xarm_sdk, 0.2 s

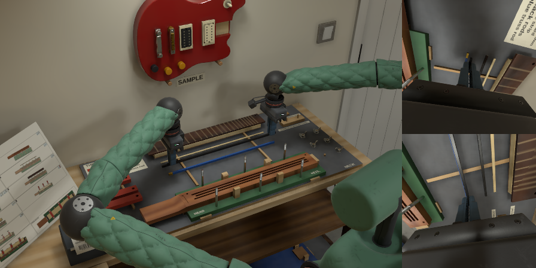R 806 -190 77, 0 1 -100, 100 -1 0, 4. L 808 220 78, 0 0 -100, 100 0 0, 4. Base. Camera -478 721 1150, 74 -35 -57, -44 -90 -1
right.set_servo_cartesian([805.9, -189.6, 77.3, 179.8, -0.4, 89.7])
right.set_gripper_position(34)
left.set_servo_cartesian([807.5, 219.8, 77.9, 180.0, 0.1, 89.8])
left.set_gripper_position(34)
base.move(0.0, 0.0, 0.0)

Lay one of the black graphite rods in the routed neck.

right.set_servo_cartesian([760.8, -194.0, 115.8, 179.9, -0.3, 89.8])
right.set_gripper_position(0)
left.set_servo_cartesian([762.6, 216.4, 116.4, 180.1, 0.2, 89.7])
left.set_gripper_position(0)
